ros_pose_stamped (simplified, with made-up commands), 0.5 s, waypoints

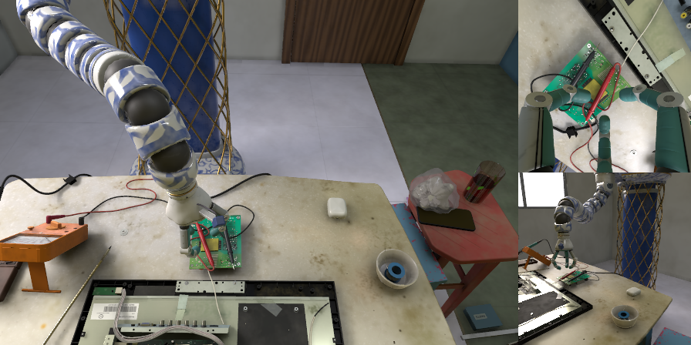R 782 207 74, 9 15 -98, 34 -93 -11, 46, tips 0 -30 135, 27 16 138, -28 16 138. Camera 1216 319 749, -68 2 -73, 0 100 2
pose: {position: {x: 0.7822, y: 0.2075, z: 0.0738}, orientation: {x: -0.982, y: -0.169, z: -0.059, w: 0.064}}
gripper: {position: 0.0462}
thumb: {thumb_x: 0.0000, thumb_y: -0.0299, thumb_z: 0.1351}
index: {index_x: 0.0272, index_y: 0.0159, index_z: 0.1376}
middle: {middle_x: -0.0277, middle_y: 0.0158, middle_z: 0.1379}

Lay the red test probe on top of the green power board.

pose: {position: {x: 0.7614, y: 0.2018, z: 0.0913}, orientation: {x: -0.977, y: -0.167, z: -0.102, w: 0.082}}
gripper: {position: 0.1421}
thumb: {thumb_x: 0.0000, thumb_y: -0.0809, thumb_z: 0.1468}
index: {index_x: 0.0708, index_y: 0.0408, index_z: 0.1467}
middle: {middle_x: -0.0708, middle_y: 0.0407, middle_z: 0.1470}
